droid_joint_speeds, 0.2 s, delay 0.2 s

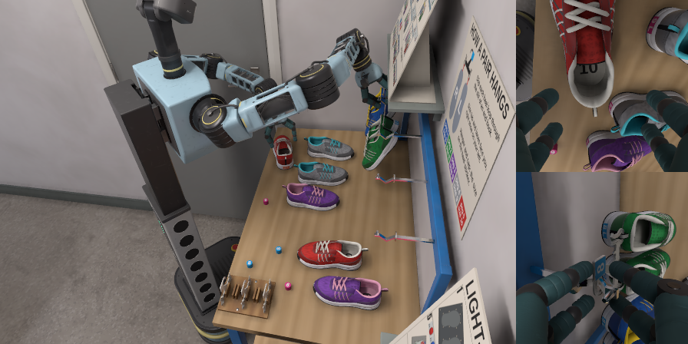R joints 114 34 -115 77 80 -86 -93, 623 -301 1138, 29 -43 -85, -60 61 -52, 13, tips 19 -15 131, 19 14 131, -19 15 131, -19 -15 131. L joints 62 27 -85 107 -118 74 48, 403 -15 915, 8 -26 -96, 85 -48 20, 79, tips 18 48 131, 19 -47 131, -19 -47 131, -19 48 131. Torso joints 773. Base. Camera -219 -1021 1835, 32 66 -67, 84 -53 -12

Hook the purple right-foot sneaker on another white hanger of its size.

[-0.05, -0.19, 0.13, 0.20, 0.45, -0.50, -0.12, 0.78, 0.000, -0.031, 0.000, 0.000, 0.032, 0.002, 0.000, 0.031, 0.000, 0.000, -0.027, 0.002, 0.00, -0.01, 0.00, -0.01, 0.00, 0.00, 0.00, 0.29, 0.000, 0.000, 0.000, 0.000, 0.000, 0.000, 0.000, 0.000, 0.000, 0.000, 0.000, 0.000, 0.000, 0.000, 0.000, 0.00]
